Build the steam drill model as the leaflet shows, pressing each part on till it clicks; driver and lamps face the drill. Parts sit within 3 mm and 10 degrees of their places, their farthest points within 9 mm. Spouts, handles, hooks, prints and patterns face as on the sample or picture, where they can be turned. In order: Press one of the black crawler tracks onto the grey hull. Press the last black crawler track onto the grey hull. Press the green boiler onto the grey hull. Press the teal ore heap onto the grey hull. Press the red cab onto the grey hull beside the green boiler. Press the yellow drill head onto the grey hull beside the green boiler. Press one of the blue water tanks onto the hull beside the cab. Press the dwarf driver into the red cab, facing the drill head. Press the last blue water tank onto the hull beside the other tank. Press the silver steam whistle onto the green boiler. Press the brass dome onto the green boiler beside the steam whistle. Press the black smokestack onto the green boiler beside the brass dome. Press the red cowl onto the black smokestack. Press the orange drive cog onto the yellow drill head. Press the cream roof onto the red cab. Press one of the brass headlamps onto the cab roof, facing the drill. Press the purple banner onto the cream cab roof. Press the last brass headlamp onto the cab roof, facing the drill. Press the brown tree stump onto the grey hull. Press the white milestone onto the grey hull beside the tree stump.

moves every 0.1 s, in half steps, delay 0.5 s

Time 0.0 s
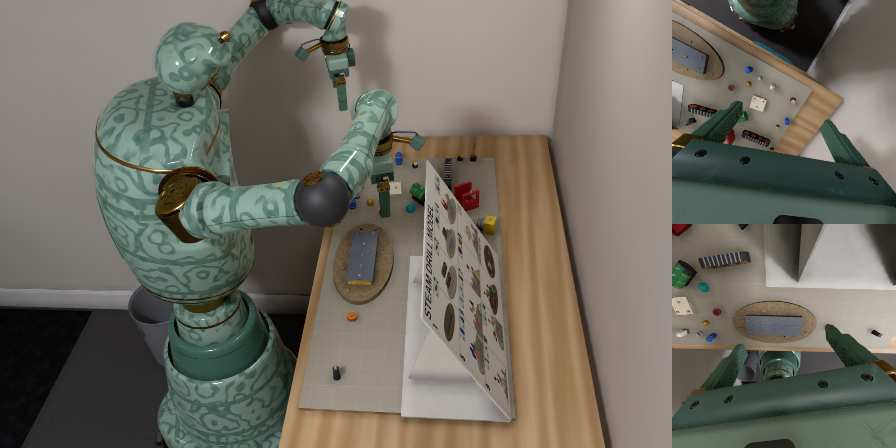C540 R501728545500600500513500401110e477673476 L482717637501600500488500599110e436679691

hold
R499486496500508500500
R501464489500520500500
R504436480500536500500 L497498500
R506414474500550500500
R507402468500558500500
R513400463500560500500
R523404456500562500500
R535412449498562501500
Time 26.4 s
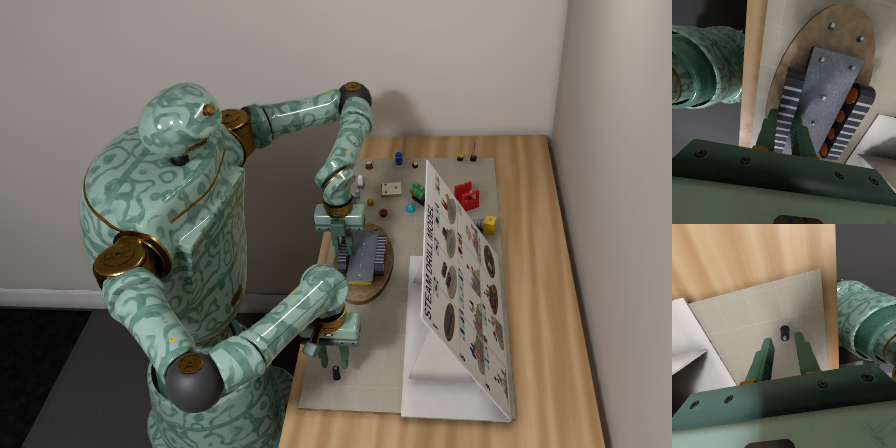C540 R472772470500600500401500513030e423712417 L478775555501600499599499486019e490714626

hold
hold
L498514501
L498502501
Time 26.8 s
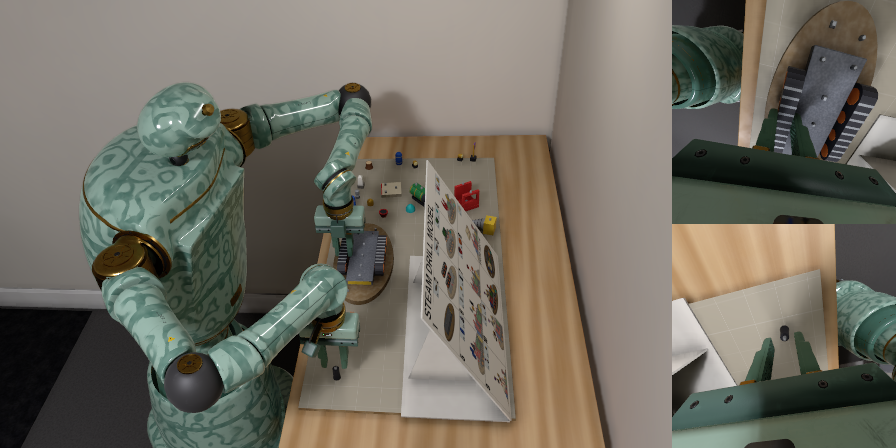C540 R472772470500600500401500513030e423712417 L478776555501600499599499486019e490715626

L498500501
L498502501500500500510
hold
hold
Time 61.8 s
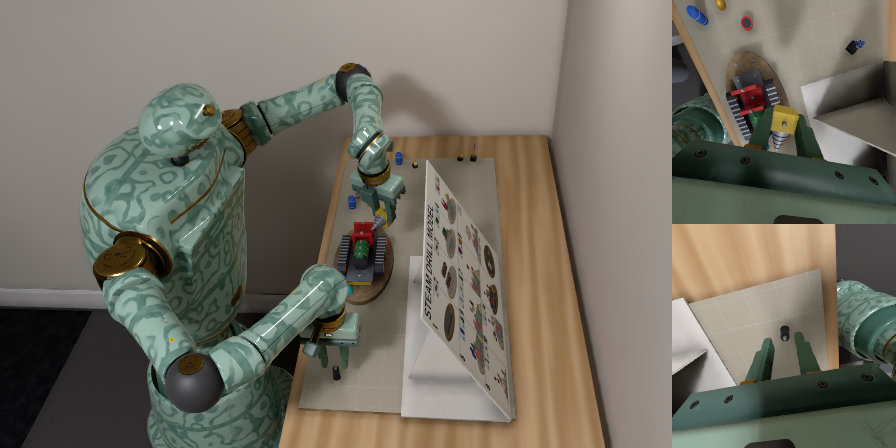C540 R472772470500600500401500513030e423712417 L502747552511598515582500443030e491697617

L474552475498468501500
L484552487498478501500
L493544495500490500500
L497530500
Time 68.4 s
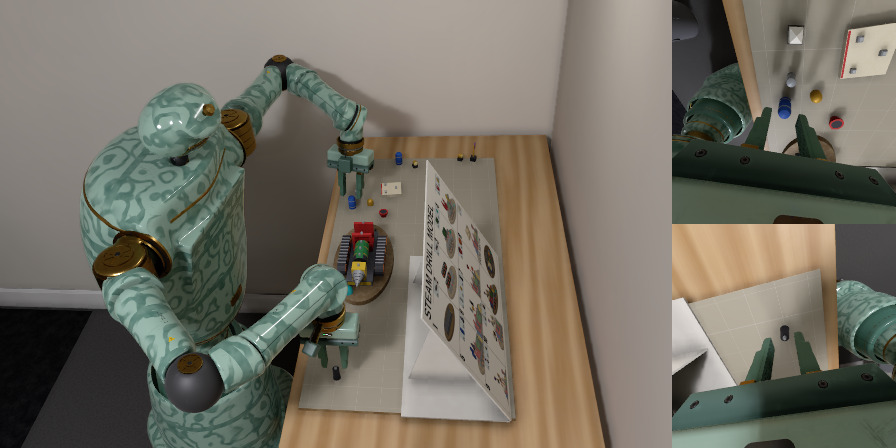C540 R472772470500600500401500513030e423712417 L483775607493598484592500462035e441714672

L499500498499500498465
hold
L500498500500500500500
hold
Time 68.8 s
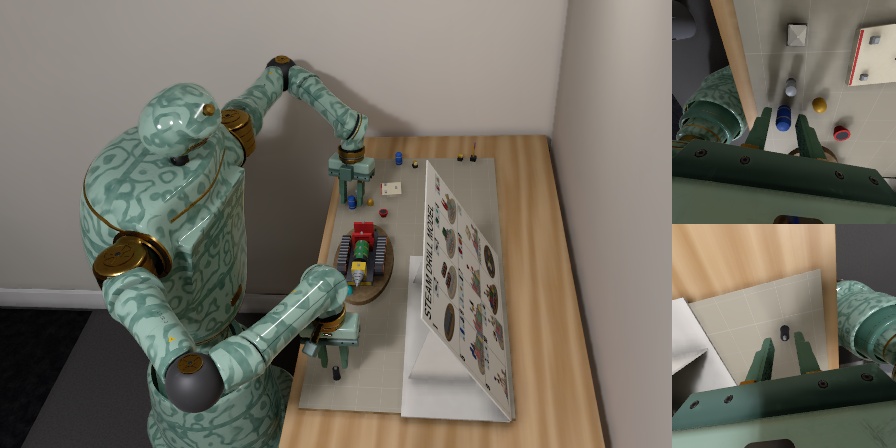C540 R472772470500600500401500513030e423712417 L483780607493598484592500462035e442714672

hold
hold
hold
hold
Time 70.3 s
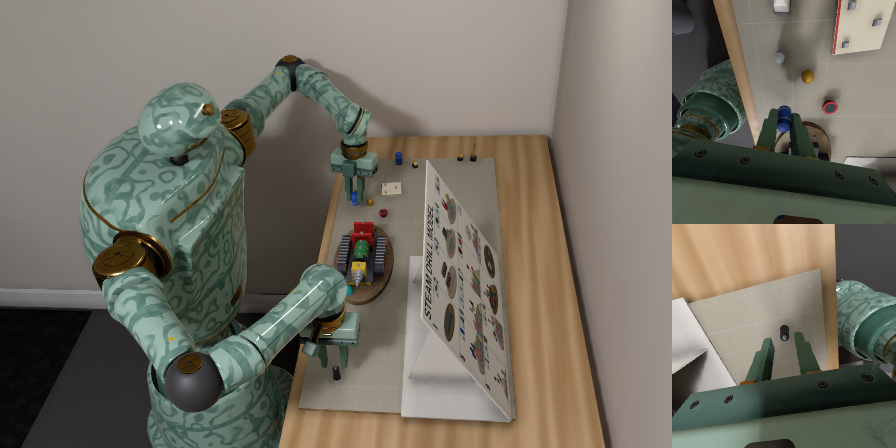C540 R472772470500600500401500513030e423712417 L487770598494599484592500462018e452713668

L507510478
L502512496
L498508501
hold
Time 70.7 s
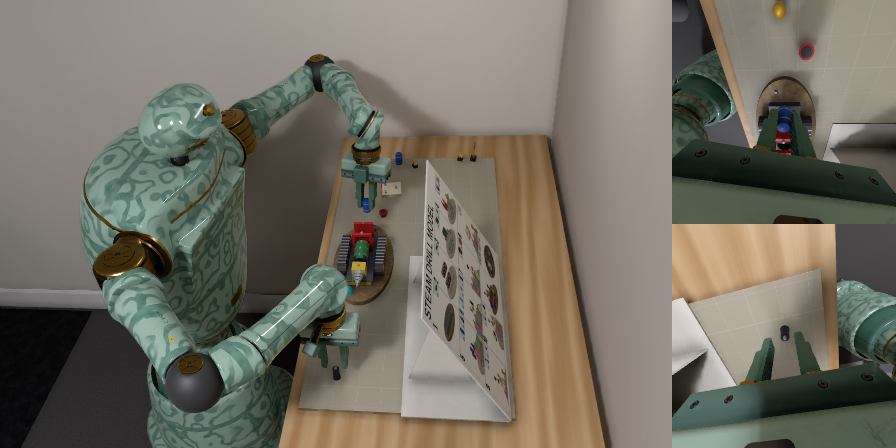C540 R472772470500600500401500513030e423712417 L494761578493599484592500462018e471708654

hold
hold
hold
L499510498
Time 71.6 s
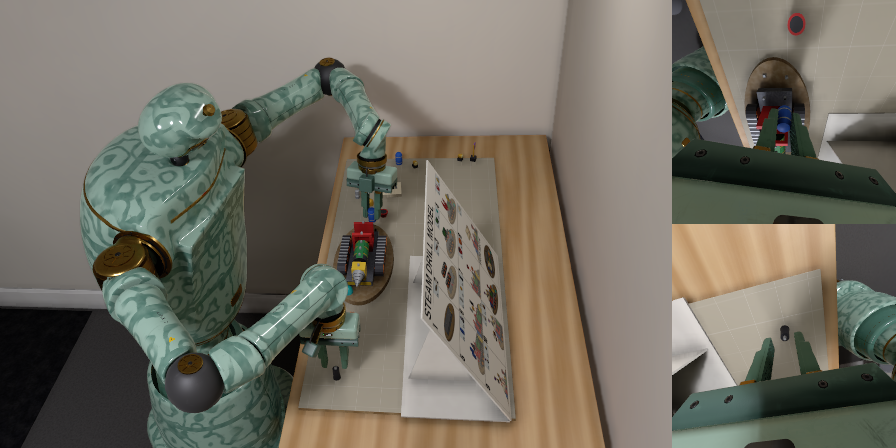C540 R472772470500600500401500513030e423712417 L496763572494598484592500462018e476708649

L497516500
L500510500
L500508500
L500510500
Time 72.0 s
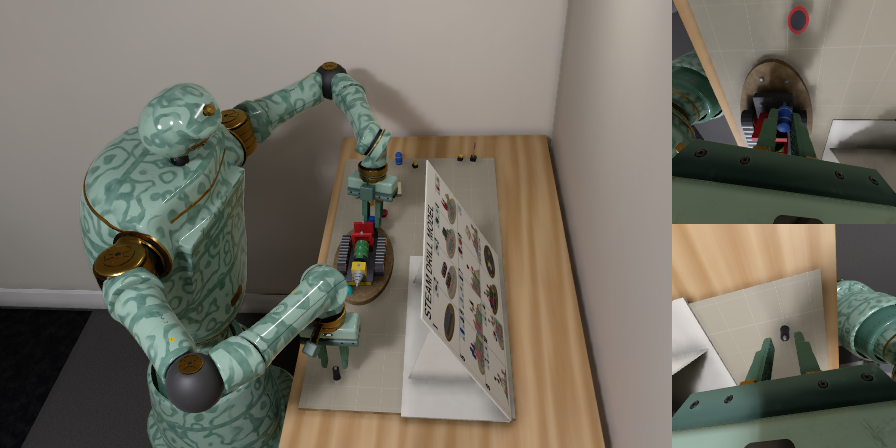C540 R472772470500600500401500513030e423712417 L496770571493598483592500462018e476711649

L500512500
L499514498
L499522498
L499526498500500500500
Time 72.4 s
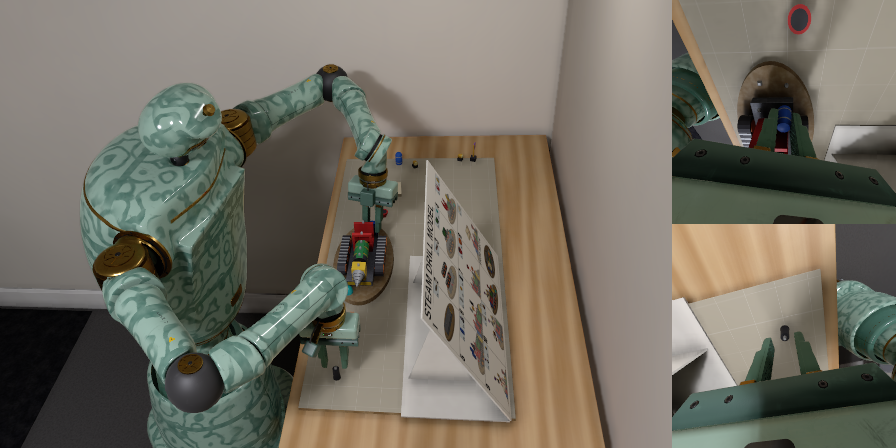C540 R472772470500600500401500513030e423712417 L496773571493598483592500462018e476712648

L500528500
hold
hold
hold
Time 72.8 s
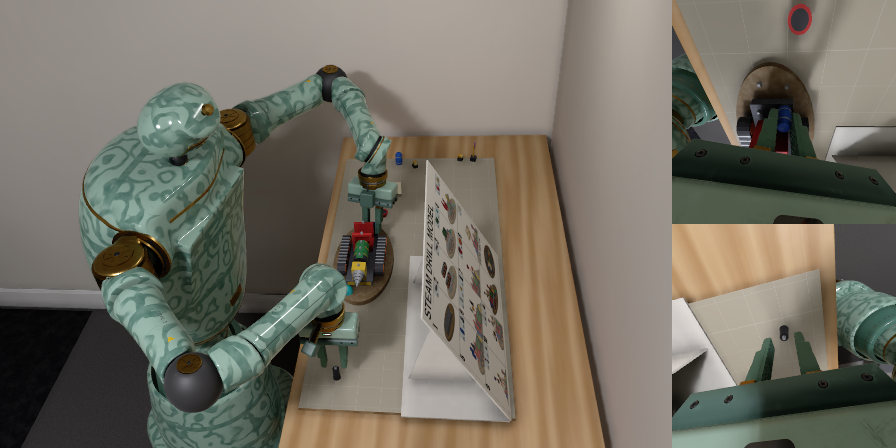C540 R472771470500600500401500513030e423712417 L496774571493598483592500462018e476713648

L500512500
L500504500
L500502500
L500502500500500500511
hold
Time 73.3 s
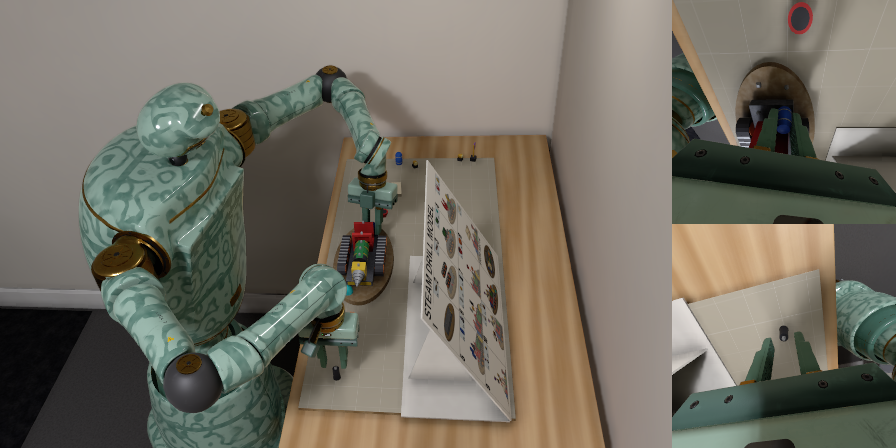C540 R472772470500600500401500513030e423712417 L496774571494598483593499462018e476713649

hold
hold
hold
hold
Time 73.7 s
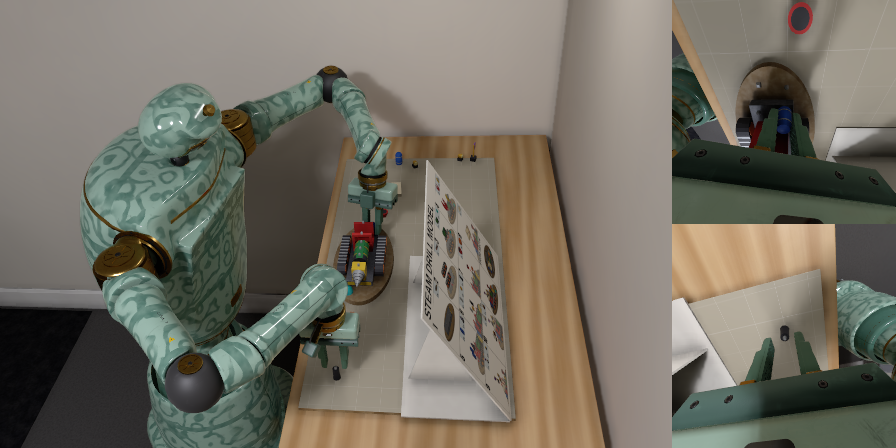C540 R472772470500600500401500513030e423712417 L496774571494598483593499462018e476713649

L500494500
L498476501
L501456502
L514436501500504500500
L534428505500510500508
L564446511501524502500
L590470513501536502500e527482464
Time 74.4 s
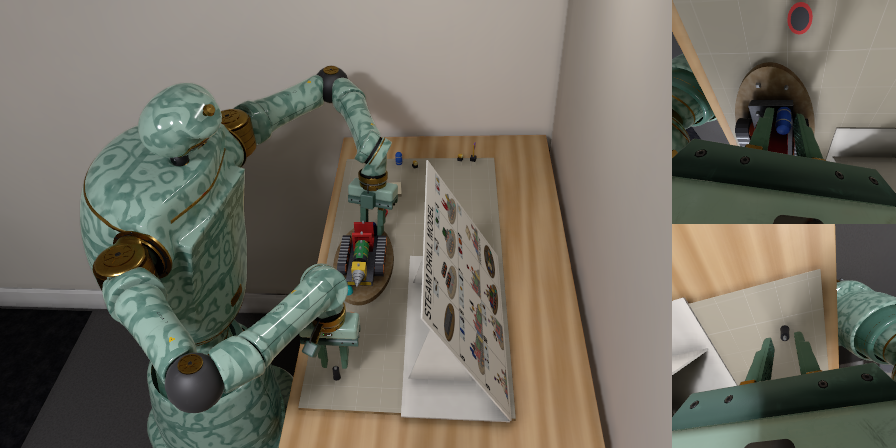C540 R472772470500600500401500513030e423712417 L496774571493598483593500462029e476713649

L602486508500542500500e535492452
L605492500500544497500
L604498490500544497500
L604500480500542497500
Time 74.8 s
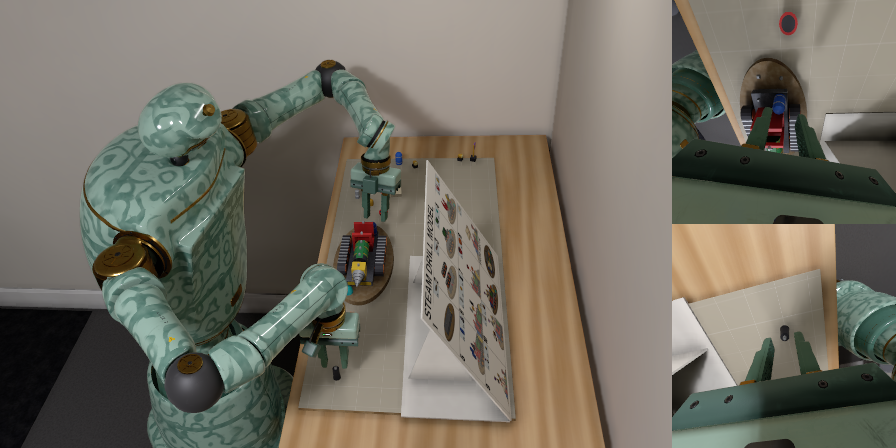C540 R472772470500600500401500513030e423712417 L498764572493598483592499460034e476709648

L603504470500540497500
L598512464502538499500
L585530464502524499500
L569548470
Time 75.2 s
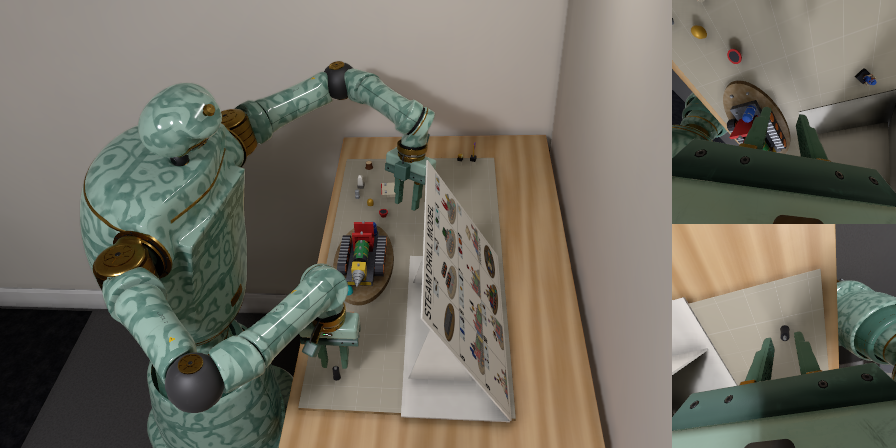C540 R472772470500600500401500513030e423712417 L520757573488598486575500434037e483707638

L544552484
L518546493
L506532498
L503520500500500497500
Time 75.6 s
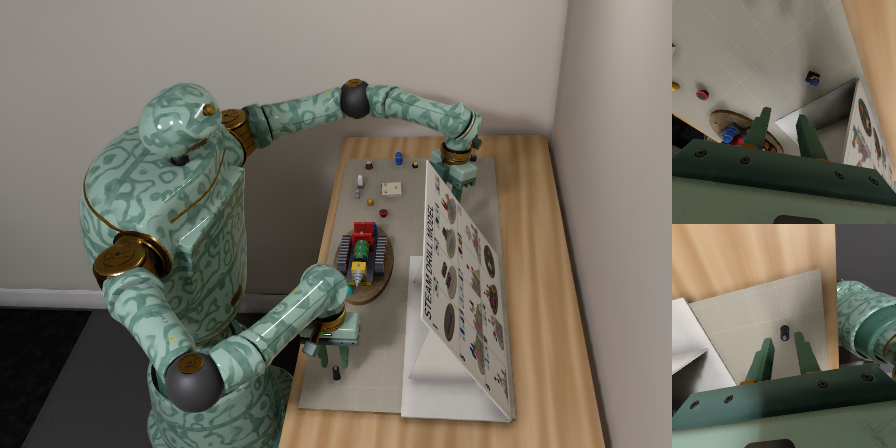C540 R472772470500600500401500513030e423712417 L542758568484598490552500415037e493709615

hold
L498502501
hold
hold
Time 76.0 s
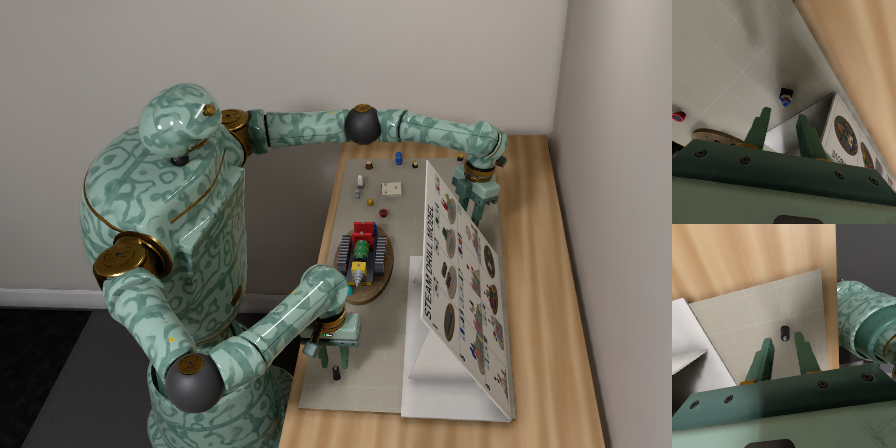C540 R473772470500600500401500513030e423712417 L552767563483598491549500413037e495715598

hold
L497520500
L496542501
L496548501500502500500
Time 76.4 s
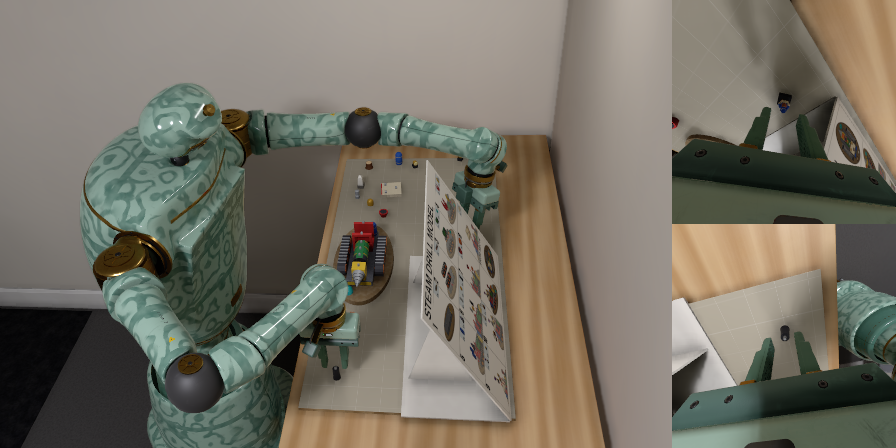C540 R472772470500600500401500513030e423712417 L553770563484598491549500413037e495716598

L498540501
L497528500
L498514501500500500463
hold
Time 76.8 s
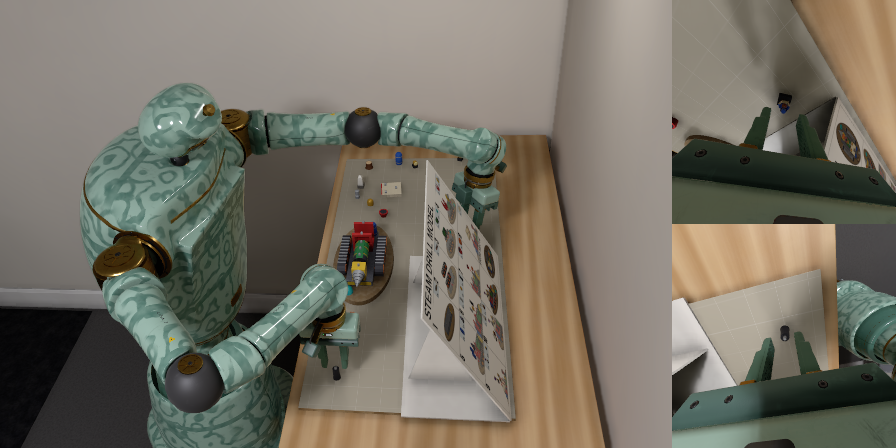C540 R472772470500600500401500513030e423712417 L553771563485598491549500413037e495717598

hold
hold
hold
hold
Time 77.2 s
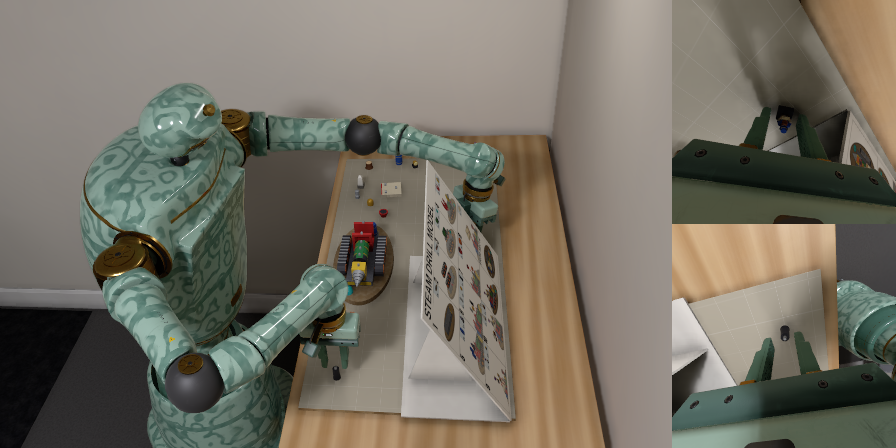C540 R472772470500600500401500513030e423712417 L552780563484598492548500412037e495722597

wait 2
L498496501
L497480508500506497500
L494460521499514498500e502476533
L483458554500532500500e498474559
L469464584500550500500
L445468586498558501500
L420466573500560503500
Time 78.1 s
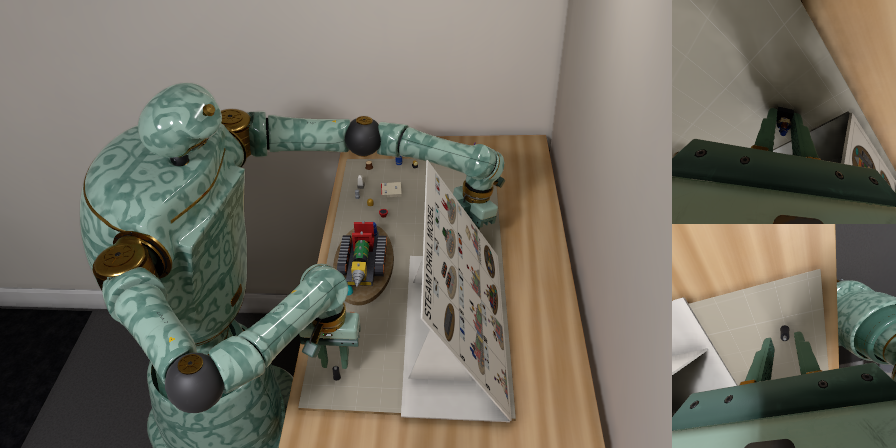C540 R472772470500600500401500513030e423712417 L552781563484598491548500412021e495722597

L403466549501562502500
L391464530500564503500
L388464517500562503500
L387464512500562503500
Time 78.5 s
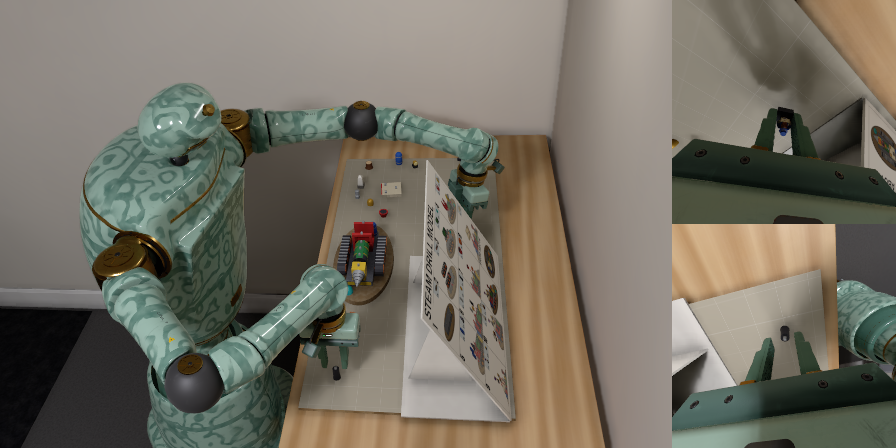C540 R472772470500600500401500513030e423712417 L550774571484599495532500405021e494718611

L389464508500562503500
L390462504500562503500
L394456493500562503500
L404448477501562502500
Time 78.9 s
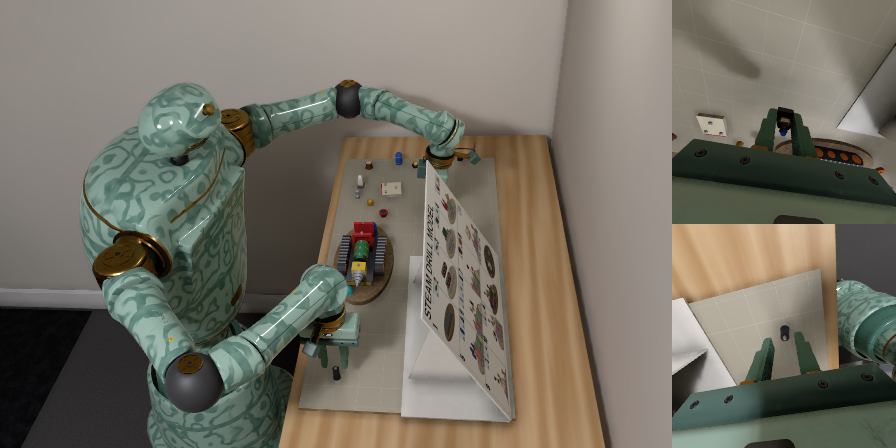C540 R472772470500600500401500513030e422712417 L529766585484599503482500402021e486715634

L427440452501562502500
L453438427500562503500e537446439
L479458410500562503500e545448417
L497490408501562502500e547482410
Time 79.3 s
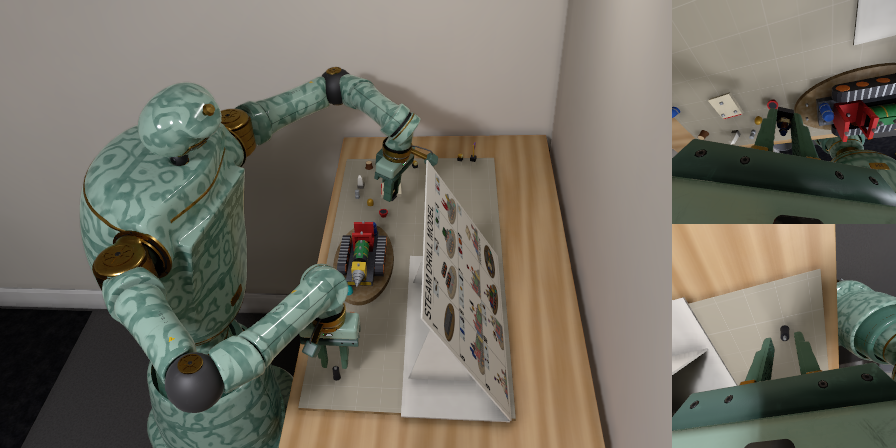C540 R472772470500600500401500513030e423712417 L506759587487599510440500420021e479712645

L504540431500562500500
L505580459497558500500
L503582482497544500500
L499564493497530500500
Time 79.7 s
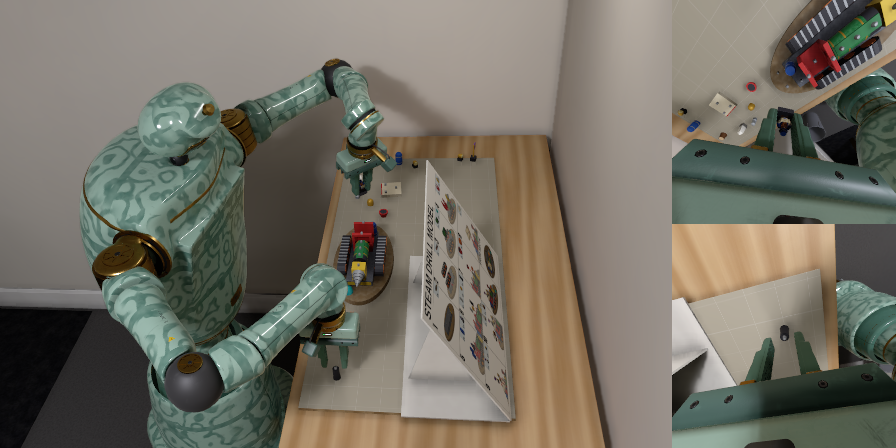C540 R472772470500600500401500513030e423712417 L490747578493599515411500455021e482704640

L497540497499516498500
L500520500
L500508500
hold
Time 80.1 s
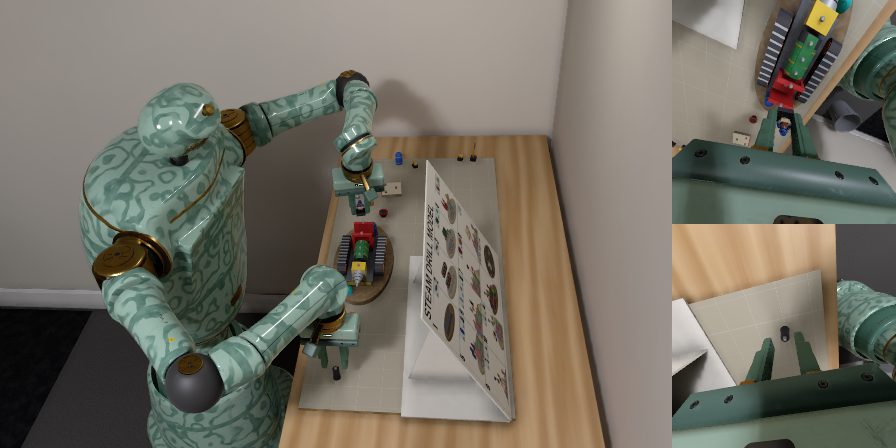C540 R472772470500600500401500513030e423712417 L490751564499598518400500494021e490709625

hold
hold
hold
L498514501
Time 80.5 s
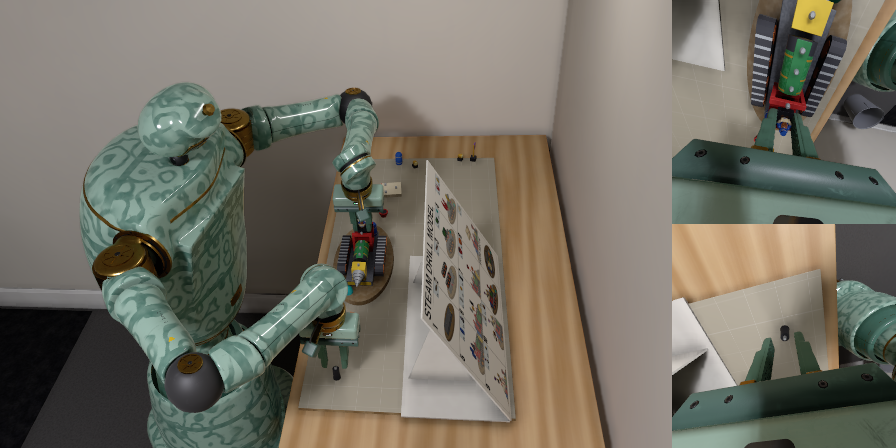C540 R472772470500600500401500513030e423712417 L490764562502598517401500513021e490718625

L498530501499502498500
L498532501
L498526501499500498500
L498518501
L500512500
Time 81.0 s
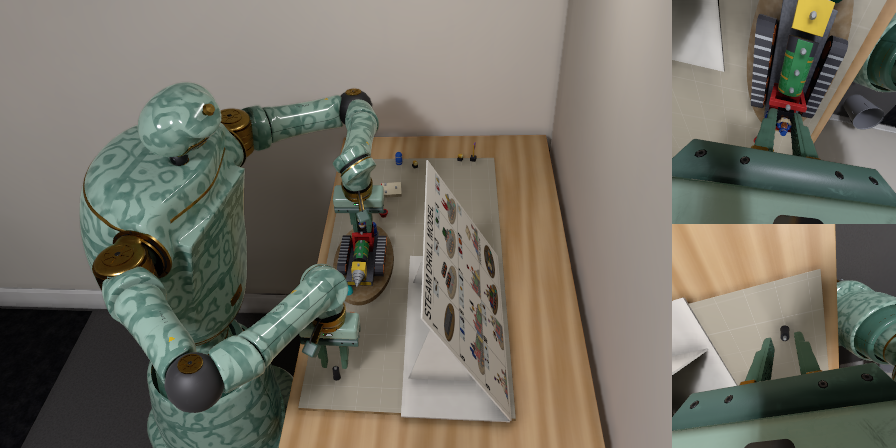C540 R472772470500600500401500513030e423712417 L490764562502598517401500513021e490718625

L500508500
L500510500
L498512501
L500514500
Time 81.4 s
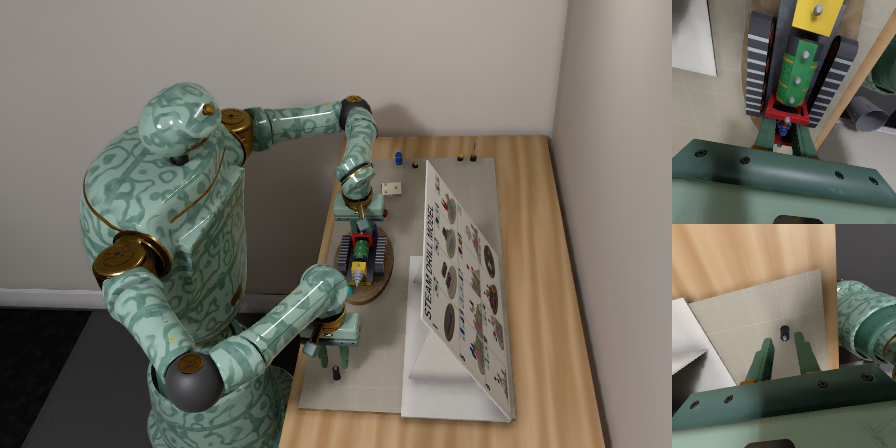C540 R472772470500600500401500513030e423712417 L490771563503599517401501513021e489723625

L500520500
L500526500
hold
L498524501
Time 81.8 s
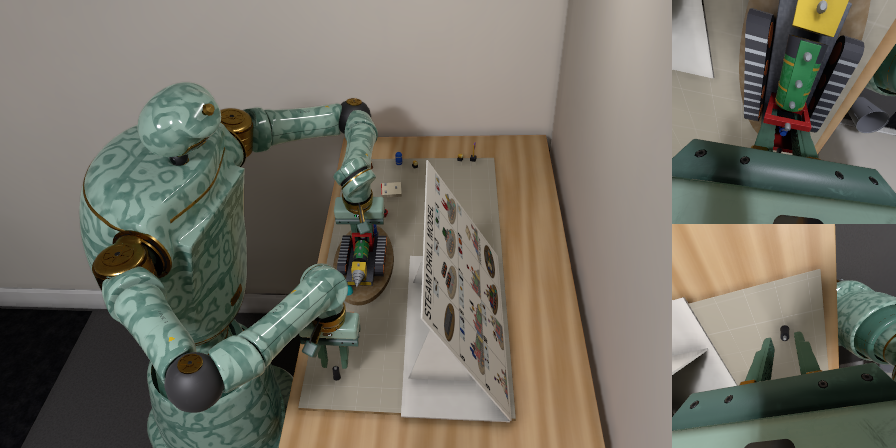C540 R472772470500600500401500513030e423712417 L490773563503599517401501513021e489725625

hold
hold
L498512501
L498504501
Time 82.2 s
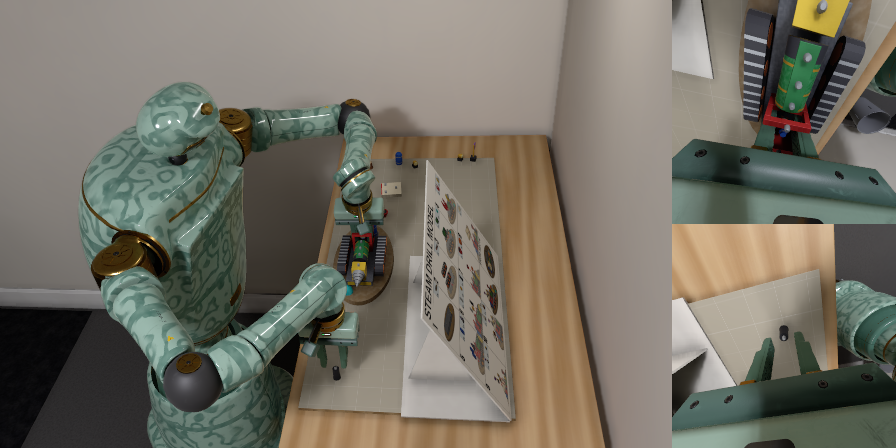C540 R472772470500600500401500513030e423712417 L490773563504599517401502513021e489726625

L498502501
L498502501500500500510
L500500500500500500506
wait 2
L497500500
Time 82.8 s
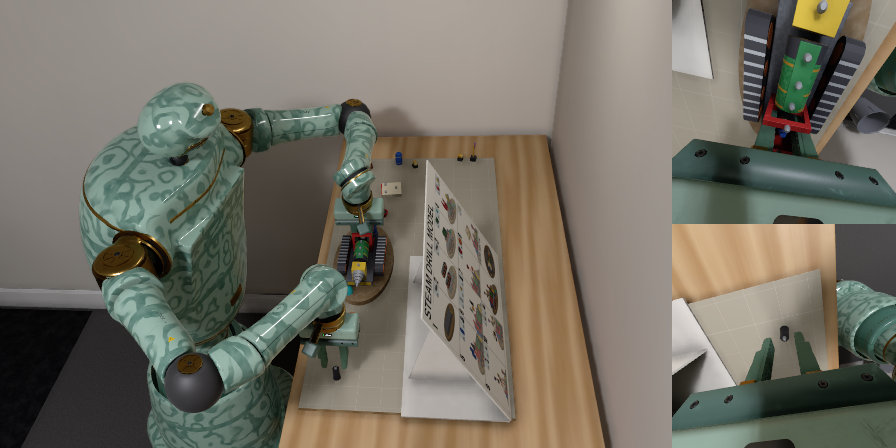C540 R472772470500600500401500513030e423712417 L490773563504599517401502513021e489726626

hold
L498494501
L500474500
L500450503
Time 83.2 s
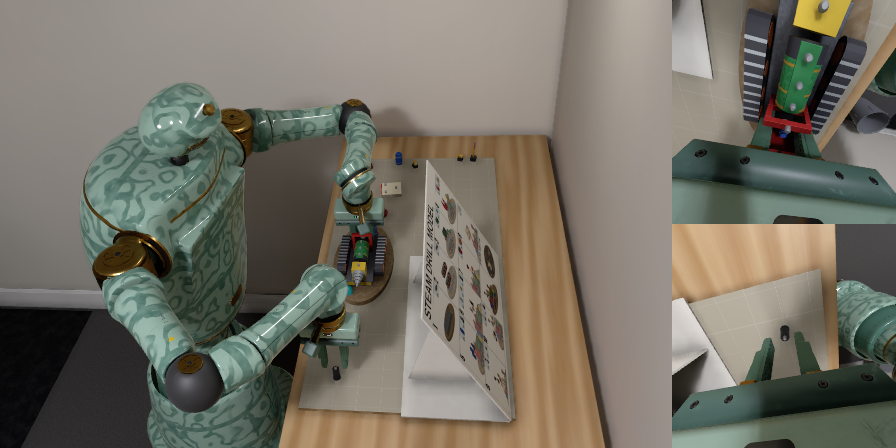C540 R472772470500600500401500513030e422712417 L490773563504599517401502513027e489726626

L504428517498492501500
L511420538498482501508
L521440571497470500500
L528472597496460501500
L531496610496456501500
